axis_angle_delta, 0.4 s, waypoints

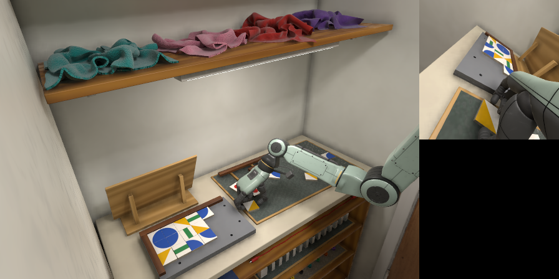R 514 306 12, 0 0 -100, 15 99 0, 34, tips 21 20 134, 21 93 135, 8 52 90, -14 48 80. Camera -152 783 769, 79 -38 -48, -46 -89 -6

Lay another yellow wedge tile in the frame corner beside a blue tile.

position: 0.0 0.0 -1.0; rotation: -0.85 0.47 0.23 0.3; gripper: 2.1; thumb: 0.2 1.0 -0.5; index: 0.2 -1.0 -0.5; middle: 0.0 0.0 0.0; ring: 0.0 0.0 0.0
